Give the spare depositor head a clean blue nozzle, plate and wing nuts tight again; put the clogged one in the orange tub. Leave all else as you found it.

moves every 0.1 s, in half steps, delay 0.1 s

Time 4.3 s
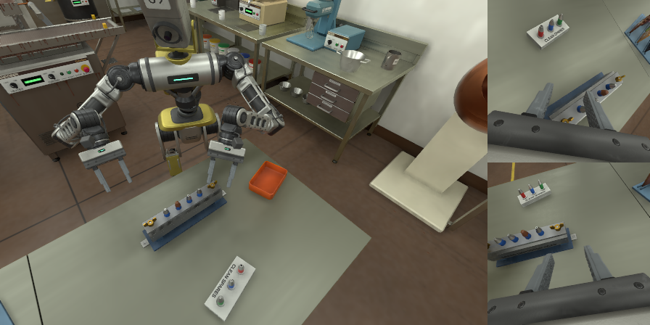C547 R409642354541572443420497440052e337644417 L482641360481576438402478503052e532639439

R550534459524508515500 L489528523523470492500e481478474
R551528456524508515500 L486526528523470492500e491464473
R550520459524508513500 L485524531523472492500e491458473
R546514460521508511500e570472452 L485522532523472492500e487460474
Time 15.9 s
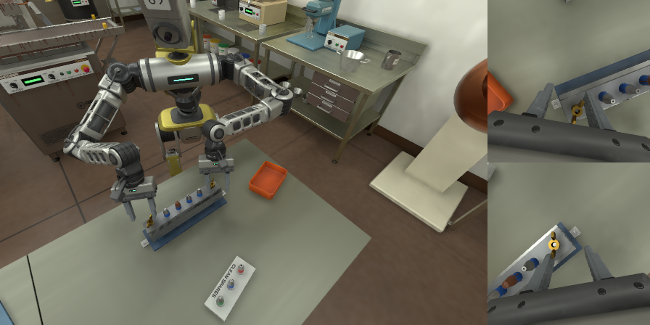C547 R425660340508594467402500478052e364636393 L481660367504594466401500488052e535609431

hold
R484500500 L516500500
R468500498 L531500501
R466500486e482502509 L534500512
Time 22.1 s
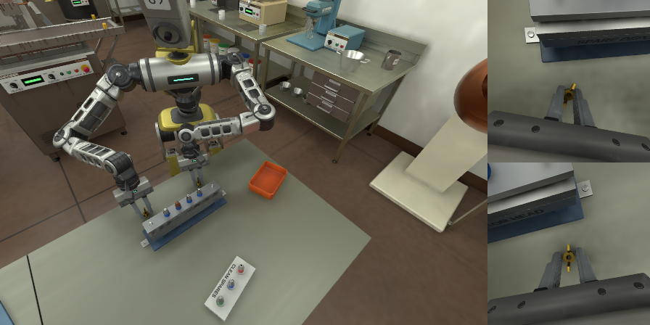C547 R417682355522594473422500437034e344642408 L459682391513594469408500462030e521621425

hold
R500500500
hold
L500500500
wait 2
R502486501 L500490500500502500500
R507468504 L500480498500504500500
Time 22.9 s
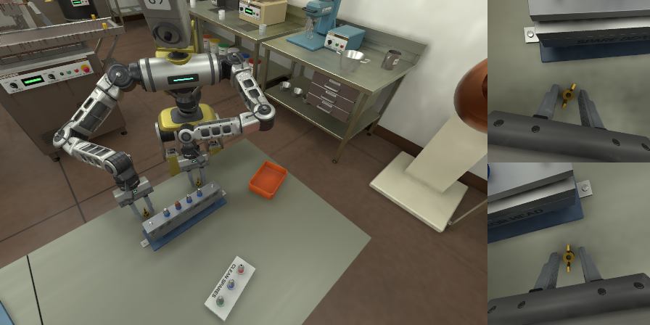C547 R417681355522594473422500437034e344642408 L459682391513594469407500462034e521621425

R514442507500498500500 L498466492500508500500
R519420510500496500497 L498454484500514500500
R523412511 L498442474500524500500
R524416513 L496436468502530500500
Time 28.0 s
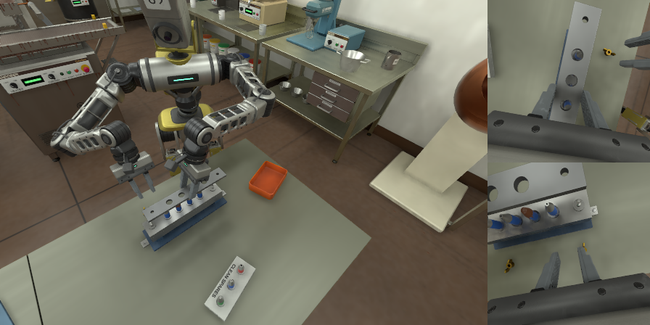C547 R424655359523594474424500435031e351635398 L460644355476595480435500576043e518603422

R529492493 L602466504
R554490485500500502500 L604466503
R575488479 L604466503
R585488477 L594470504
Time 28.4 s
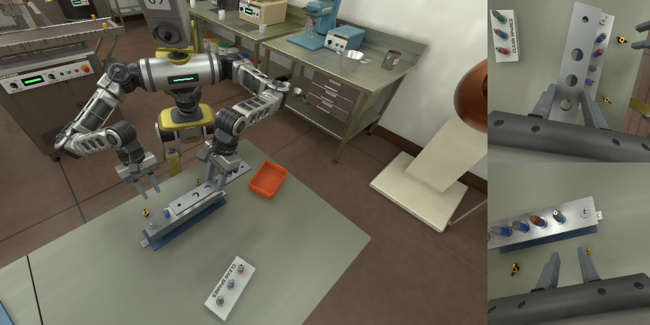C547 R430653357522594474424500435031e358635394 L482636356476595480435500576043e530600428

R581492478 L579474503
R562496483 L556480503
R540500488 L535488502
R519500493 L516494500
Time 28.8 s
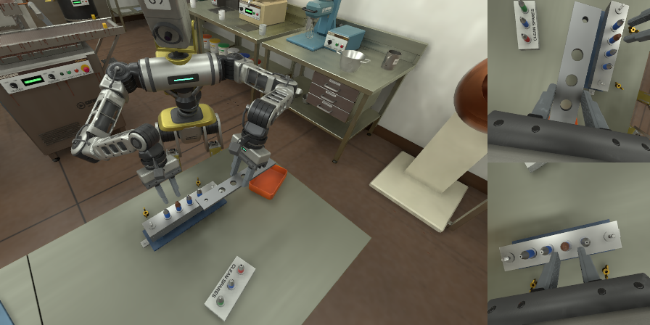C547 R447652352521594474424500435031e375632389 L499630356476595480435500576043e537598432

hold
L498498500
hold
hold
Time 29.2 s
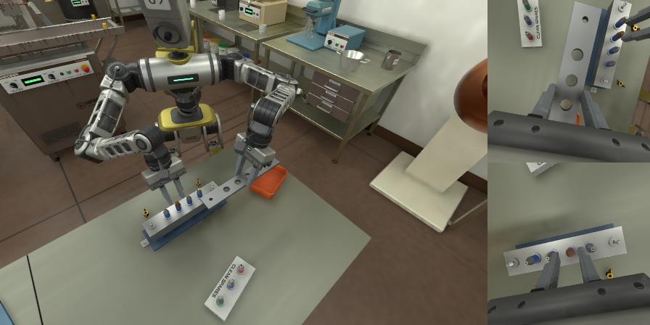C547 R449652351522594474424500435031e377632388 L501630356476595480435500576043e537598433

R498508500
R498518500
R500528502
R500534502e499522511
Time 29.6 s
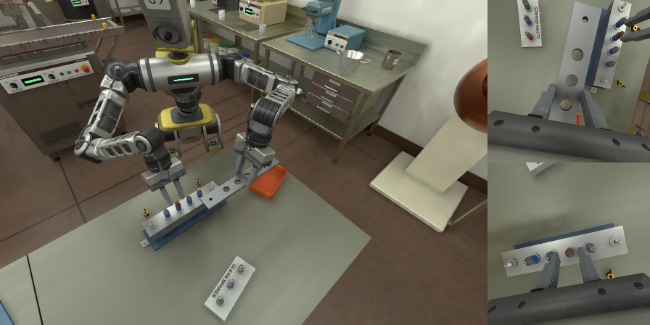C547 R449654351522594474424500435031e376633389 L501630356476595480435500576043e537598433

R500534500
R500530500
R498522500
R498512500
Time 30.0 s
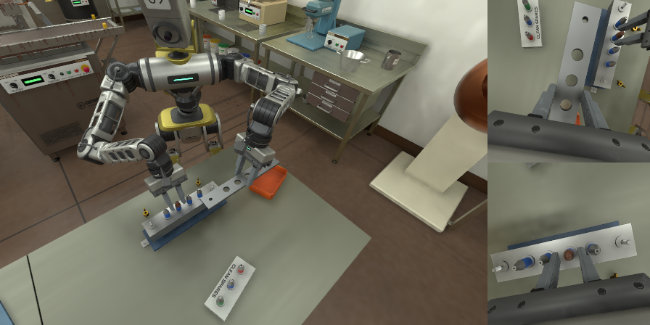C547 R449661351522594474424500435031e375637391 L501630356476595480435500576043e537598433

hold
hold
R500500500502500500478
hold
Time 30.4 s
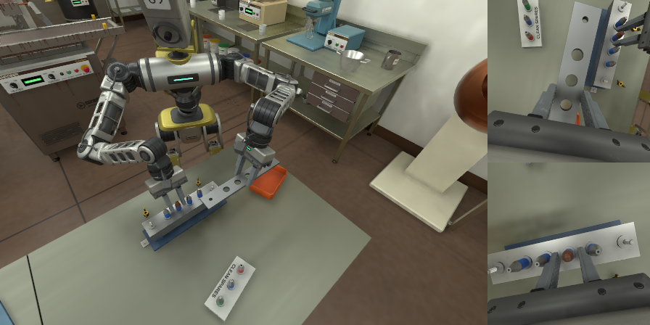C547 R449662352522594474424500435031e375638391 L501630356476595480435500576043e537598433

hold
hold
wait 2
R500490502
R500476502
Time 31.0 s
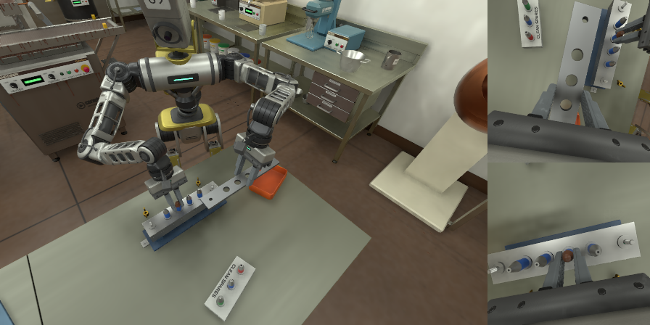C547 R449662351522594475424500435016e375638391 L501630356476595480435500576043e537598433

R500452500
R502434501
R509432512500498500500
R520440522500494500500e512454481
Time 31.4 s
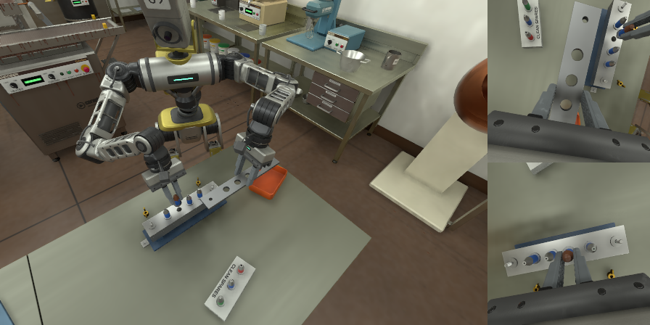C547 R450652352522594475424501435016e377634389 L501630356476595480435500576043e537598433

R536456538500490500500e512448481
R551474555500486500500e519454485
R565494570500484500500e533470490
R573510579500482500500
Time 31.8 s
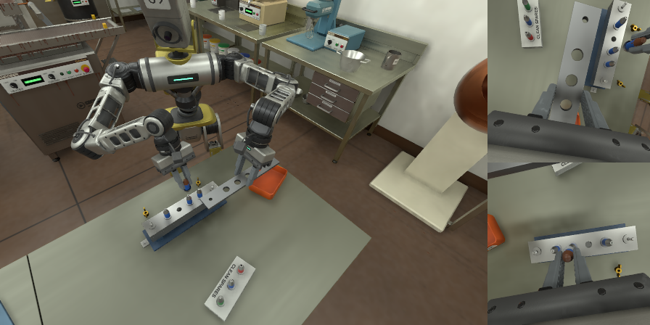C547 R459643362524594476430500429016e380624385 L501630356476595480435500576043e537598433

R576518580500480500500
R576522580500480500500
R574528581500480500500
R573532579500480498500
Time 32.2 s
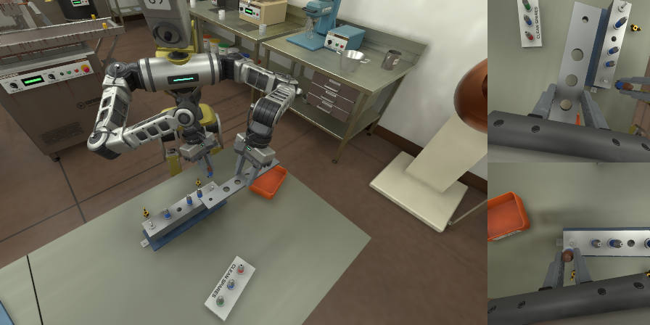C547 R475648379527594480441500419016e392624385 L501630356476595480435500576043e537598433

R570538575501482498500
R568542574502482500500
R560542566500484500500
R551538555500488500500
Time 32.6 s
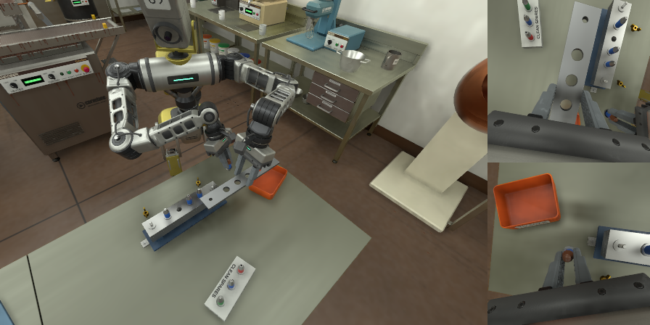C547 R491657396530594484453500412016e406627389 L501630356476595480435500576043e537598433

R534530539500492500500
R522518523500494498500
R511508510
hold
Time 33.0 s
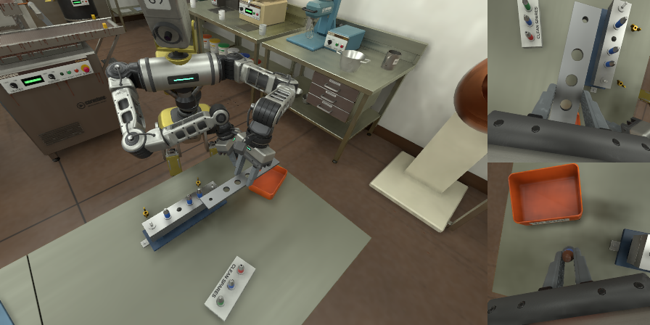C547 R498662403531594486458500409016e414630393 L501630356476595480435500576043e537598433

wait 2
B501500501
B503500504
B505500507
B506500507
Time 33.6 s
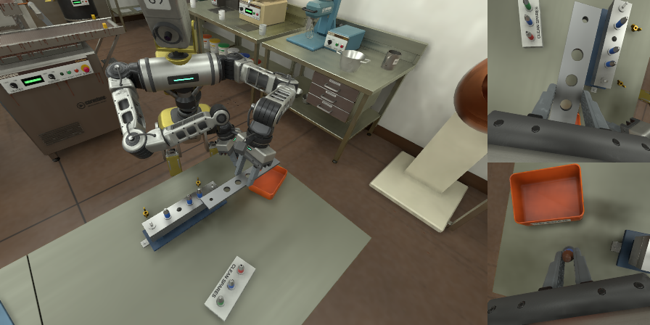C547 R499662403531594486458500409016e414630392 L502630356476595480435500576043e538598433

B504500504
hold
R499498502
hold
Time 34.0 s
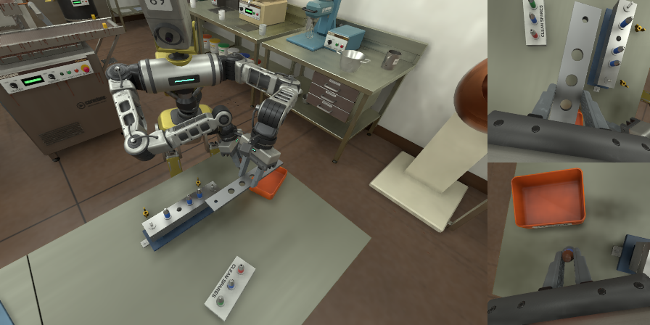C547 R500663402531594486460500409016e416630390 L505630355477595479434500575043e539598433

hold
hold
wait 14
R492494492500504500500
R485488479500508500500
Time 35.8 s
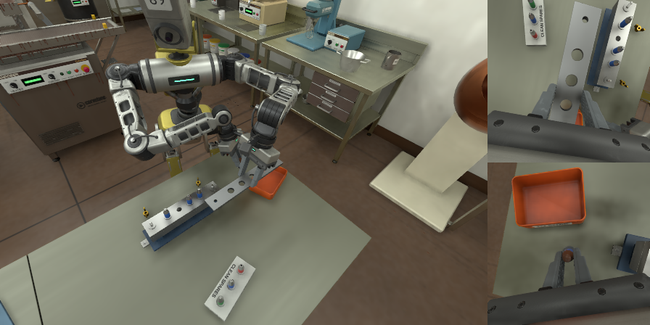C547 R500662402531594486460500409016e416630390 L504630355477595479434500575043e539598433

R472478462500514500500
R458470447500520500500
R446464433500524500500
R440460424500528500500
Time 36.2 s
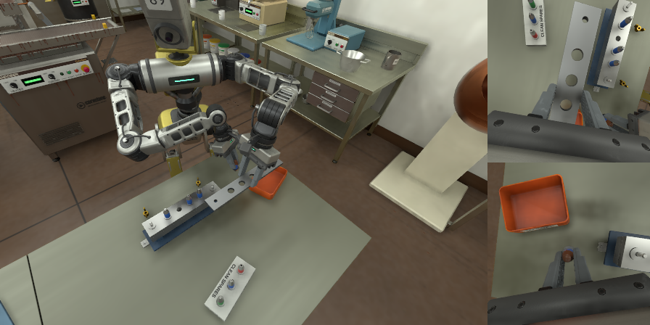C547 R494658395530594483450500413016e411628387 L505630355477595479434500575043e539598433

R439464418500530502500
R439472420499530502500
R445484429498526500500
R453492442500522500500
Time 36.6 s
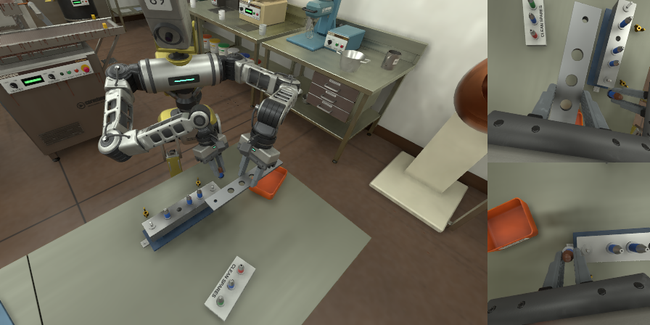C547 R481651377525594477433500426016e400624383 L504630355477595479434500575043e539598433

R467500459500516500500
R482504476500508500500
R491502490500504500500
hold
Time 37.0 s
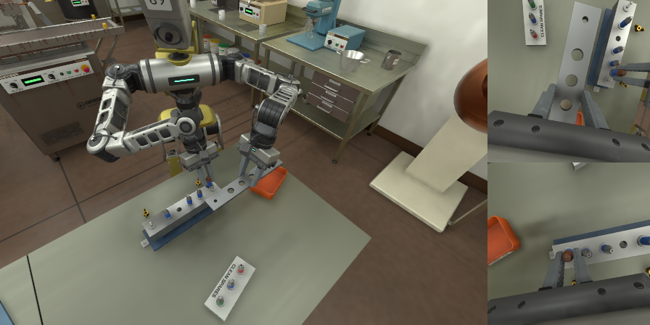C547 R473650368522594474424500435016e393624382 L504630355477595479434500575043e539598433

hold
hold
B500500501
B500500503
B501500506
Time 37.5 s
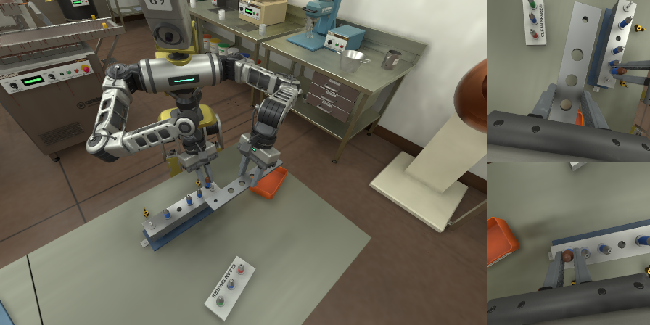C547 R473650368522594474424500435016e393624382 L505630356477595479434500575043e539598433

B501500510
B501500513
B501500514
B502500515
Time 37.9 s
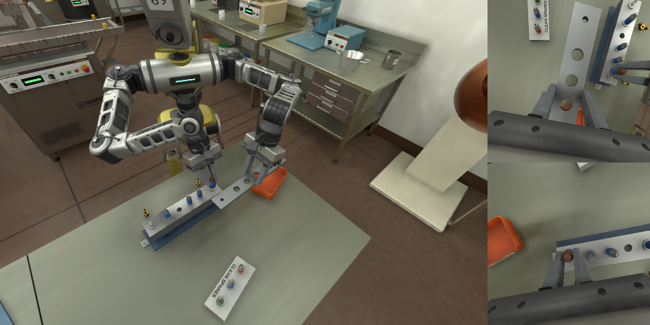C547 R477650369523594475426500433016e396624381 L509630358477595478431500573043e540598435

R500500500 B502500516
B502500515
B501500513
B501500511
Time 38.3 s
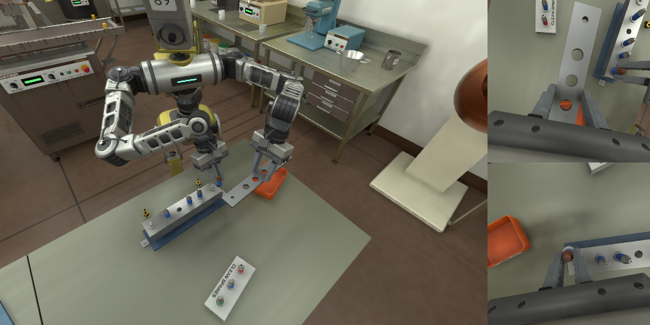C547 R482650370524594476429500429016e401624378 L515630360478595477428500569043e543598440

B501500509
B500500506
hold
hold
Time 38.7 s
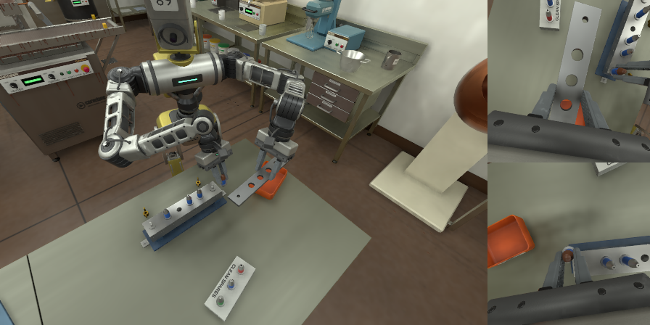C547 R485650371524594477431500428016e404624377 L518630362479595477426500568043e544598442

hold
hold
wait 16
R498498499
R488496493500502500500
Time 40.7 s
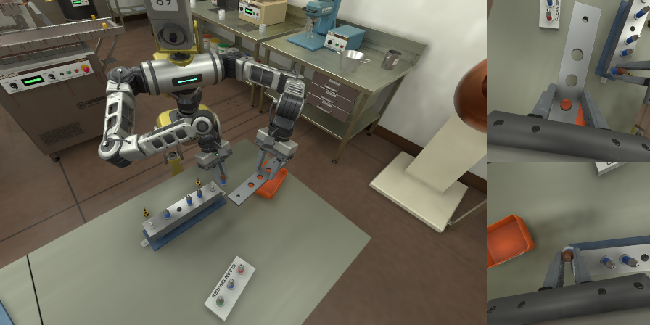C547 R485650371525594477431500428016e404624377 L518630362479595477426500568043e544598443

R475492482500506500500
R454490466500512500500
R437490452500516500500
R429492447500518500500
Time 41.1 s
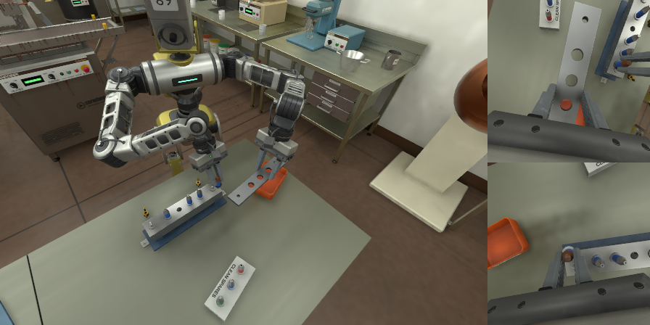C547 R479649367523594475427500431016e399623376 L518630362479595477426500568043e544598443

R432496449500518500500
R447500462500514500500
R467502473498508500500
R484500487498504500500
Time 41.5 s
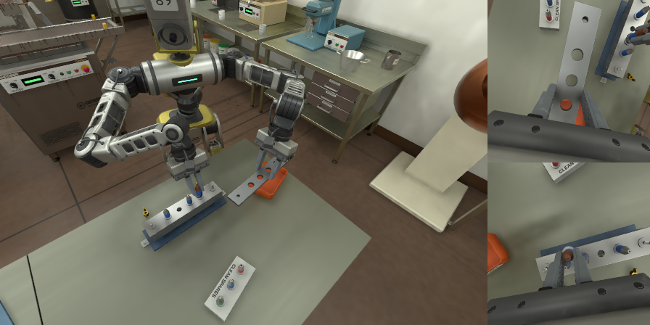C547 R465648356521594473419501441016e387623376 L518630362479595477426500568043e544598443

hold
hold
B500500501
R500500500 B500500507
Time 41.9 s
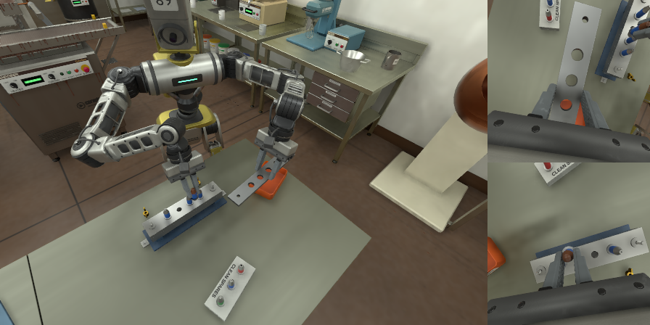C547 R463648355520594472418500442016e385623376 L518630362479595477426500568043e544598443

B499500519
L502498501 B499500532
R502498501 B498500545
L502498501 B498500555
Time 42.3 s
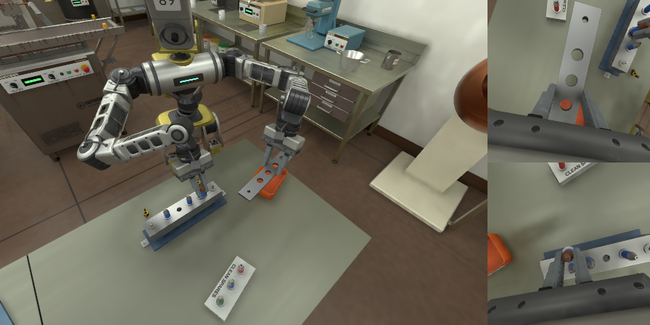C547 R472648357522594473423500437016e391623373 L526630369481595476422500562043e546598449

B498500563
R500500502 L500498502 B498500569
B497500573
L500498502 B497500574
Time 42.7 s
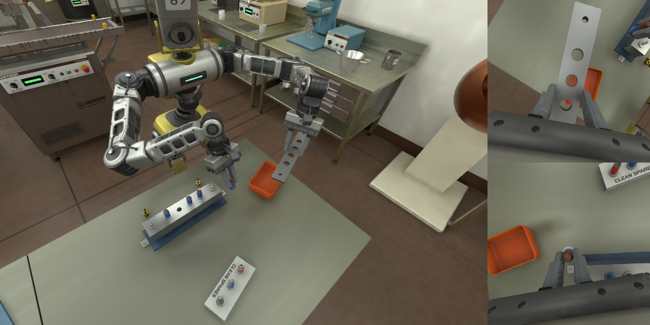C547 R496648368527594478437500422016e412623368 L547630390486595472411500546043e550598471

R500498502 B498499572
B498499567
B498500561
B498500552
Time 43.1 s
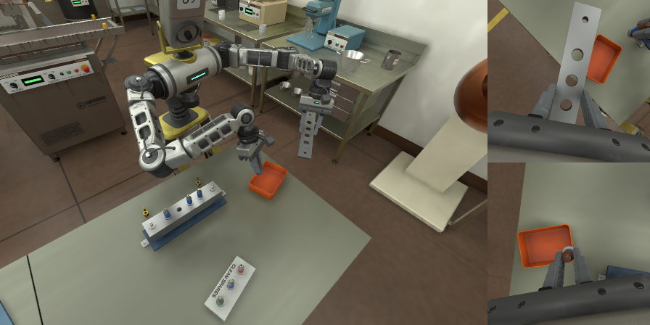C547 R519648384531594484455500411016e438623366 L564630417492595470403500525043e549598497

B499500541
R497500497 B499500528
L497498497 B499500514
R498500499 L497498497
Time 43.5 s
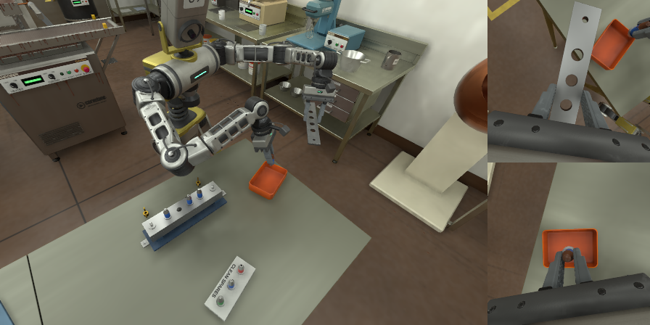C547 R529648395532594488465500406016e453623368 L570630432496595469401500514043e546598513

hold
hold
R500498500
hold
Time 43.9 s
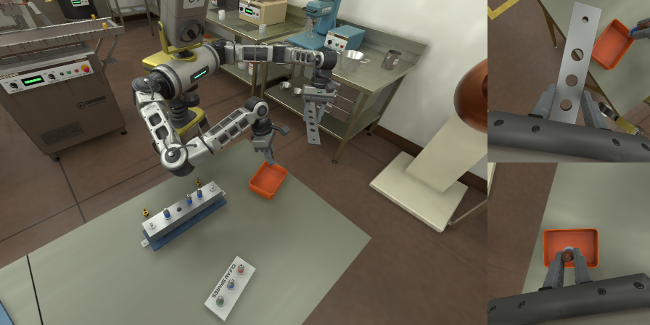C547 R529648395532594488465500406016e453623368 L570630432496595469401500514043e546598513

hold
hold
R500508500
R500518502
R503532503
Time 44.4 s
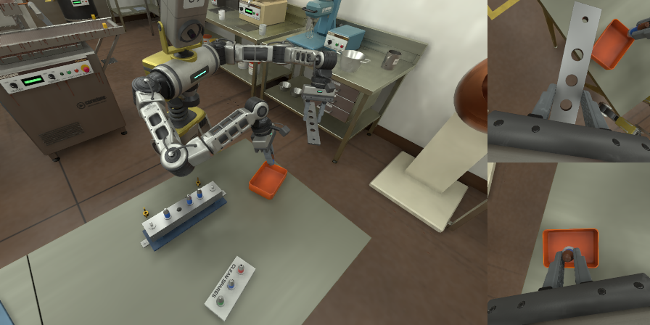C547 R529649395532594488465500406016e453623368 L570630432496595469401500514043e546598513

R503546503
R502562501
R500570500
R500570500
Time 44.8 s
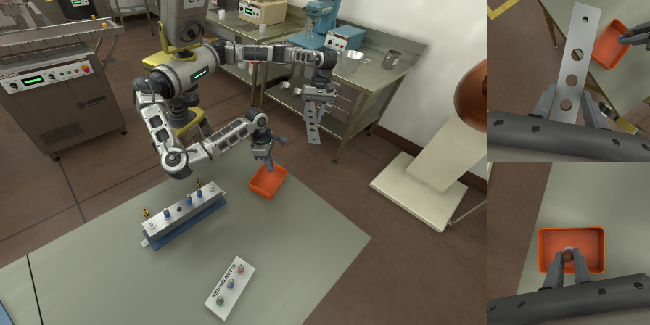C547 R530661395532594488465500406016e451628369 L570630432496595469401500514043e546598513

R500564502
R500552502
R499538502
R500520500
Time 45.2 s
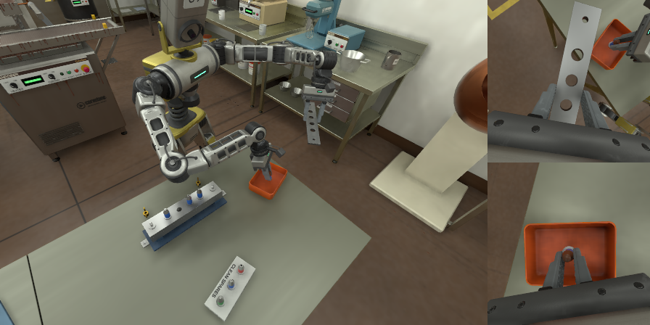C547 R530674395532594488465500406016e448634370 L570630432496595469401500514043e546598513

R500510498500500500514
R500504500
hold
hold
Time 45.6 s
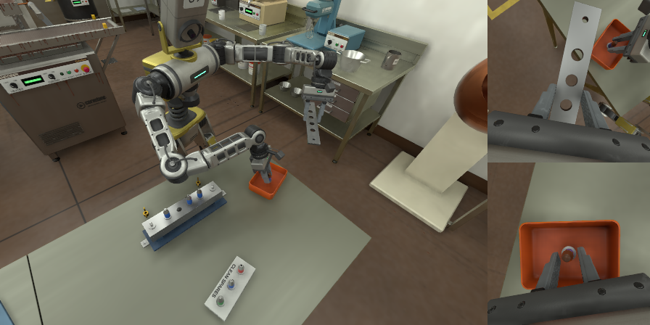C547 R530676395532594488465500406030e448635370 L570630432496595469401500514043e546598513

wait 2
R500488500
R500476498
R499460496
R496448493500502500500
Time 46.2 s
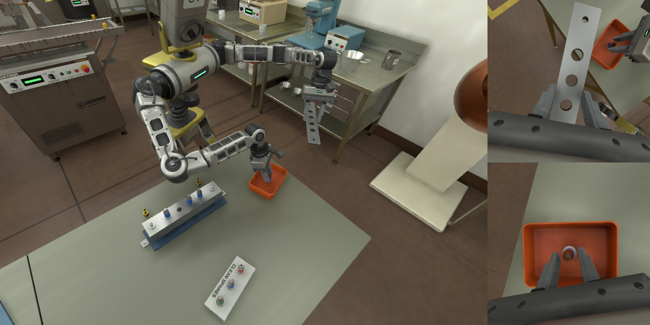C547 R530673395532594488465500406030e448634370 L570630432496595469401500514043e546598513

R492444475500504500500
R485452454500506500500
R476470430500510498500
R468486413497514497500
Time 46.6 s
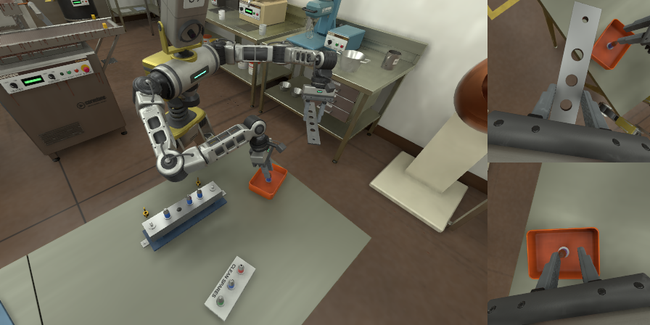C547 R528662390532594487463500407030e447629367 L570630432496595469401500514043e546598513

R465496400498516499500
R464502396498516499500
R463504394499516496500
R463502394497516497500
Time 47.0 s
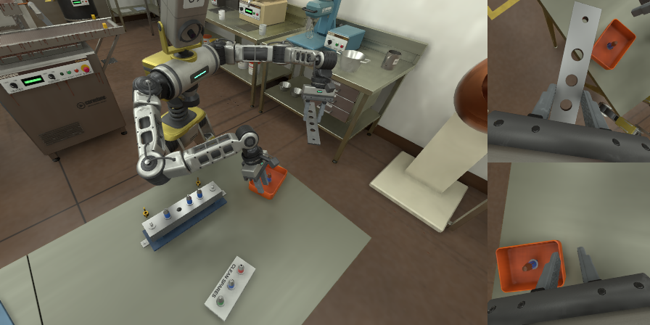C547 R520661369532593482453499412030e435626362 L570630432496595469401500514043e546598513

R463500392498516499500
R463502394498516499500
R463502394497516497500
R461502394497516497500
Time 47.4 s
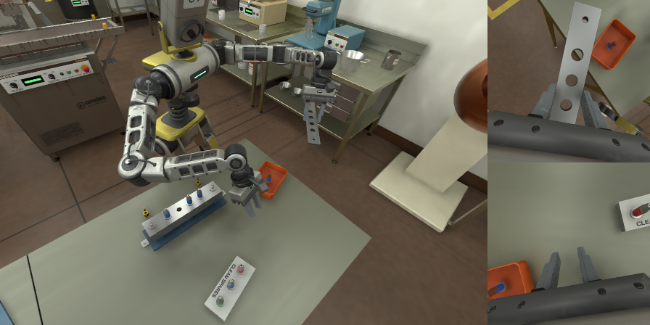C547 R512661345531592477442499418030e424624359 L570630432496595469401500514043e546598513

R461500394497516497500
R463502394497516497500
R464502396498516499500
R464500398498516499500
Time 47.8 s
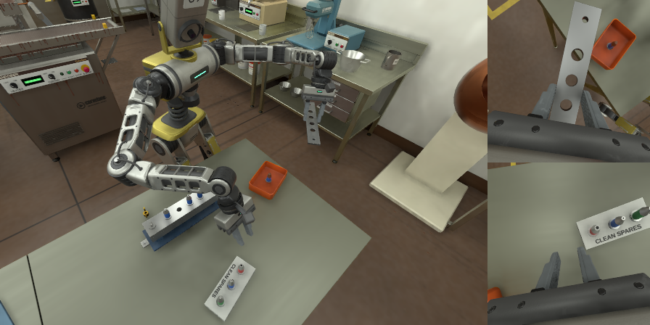C547 R504662322531591472433500426030e419622358 L570630432496595469401500514043e546598513

R469500409497514497500
R473502424497512497500
R481504449498508499500
R491502471
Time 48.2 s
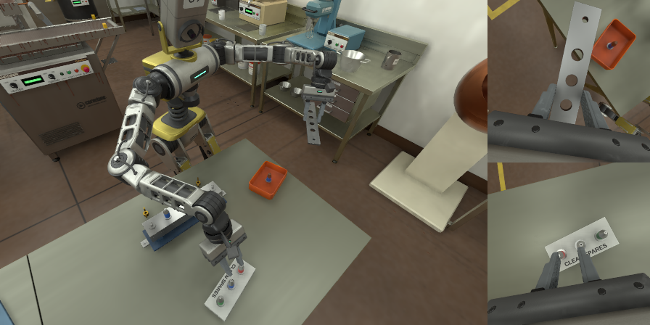C547 R496662301529590468425500434030e420621358 L570630432496595469401500514043e546598513

R497500486500502500500
hold
hold
hold
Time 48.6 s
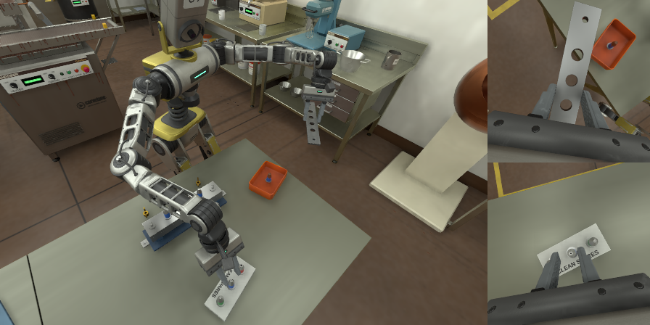C547 R495662297529590467424500435030e422620358 L570630432496595469401500514043e546598513

R500508500
R500520498
R498532499
R498538499
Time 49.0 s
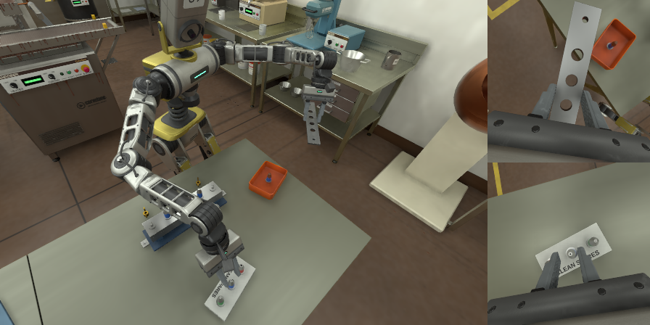C547 R495665297528590467424500435030e422621358 L570630432496595469401500514043e546598513

R500540500498500500500
R500536500
R500524500
R500512500
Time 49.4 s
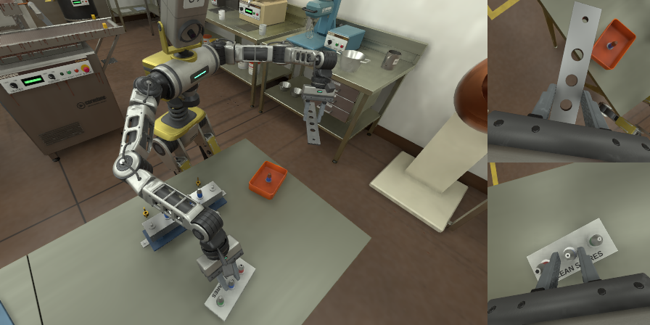C547 R495673297528590466424499435030e422624359 L570630432496595469401500514043e546598513

R500504500
hold
hold
R500500500500502500479
hold
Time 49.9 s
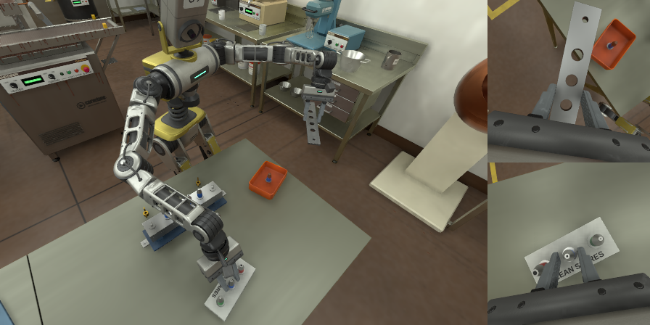C547 R495674297528590466424499435030e422625359 L570630432496595469401500514043e546598513

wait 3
R498500500500500500493
hold
hold
R500500500
hold
hold
R500490500
R498476500
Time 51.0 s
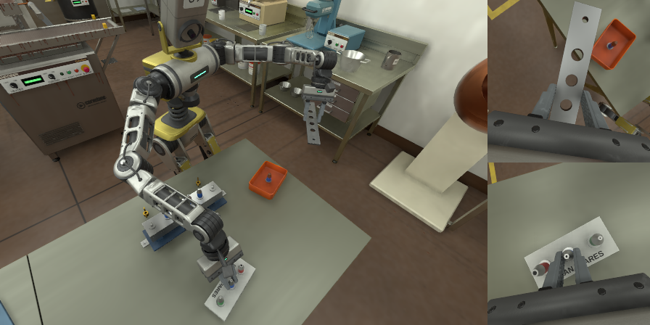C547 R495674297528590466423499436017e422625359 L570630432496595469401500514043e546598513

R494460508
R486452518
R471452534
R457456550
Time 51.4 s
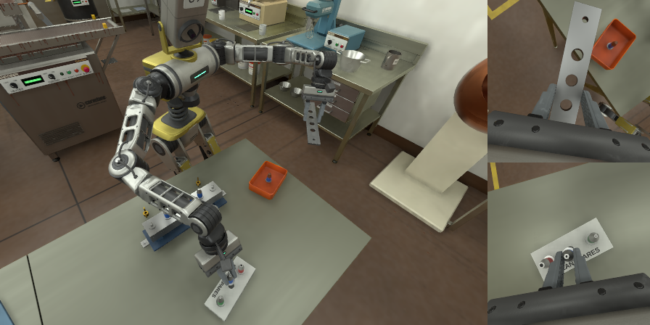C547 R493667299528590466423499436017e418622358 L570630432496595469401500514043e546598513

R442464566
R433472578
R429476586502498500500
R429478586
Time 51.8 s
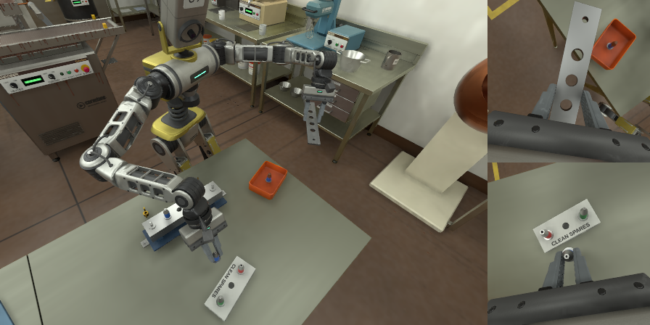C547 R482659312528590465423499436017e400616359 L570630432496595469401500514043e546598513

R430478585
R430478585
R429478586
R430478583e429434553
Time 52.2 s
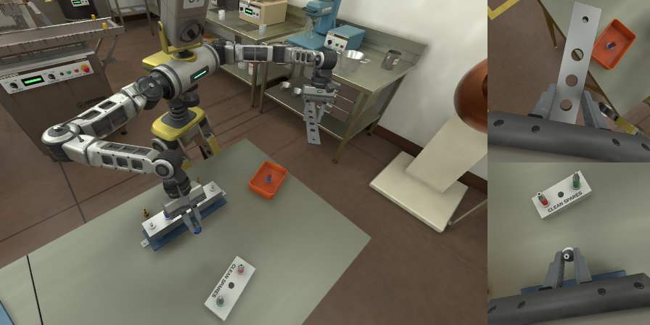C547 R466654331528590466424499435017e380602365 L570630432496595469401500514043e546598513

R436480576e440442556
R448484562e451450553
R462490545e467466541
R476492529
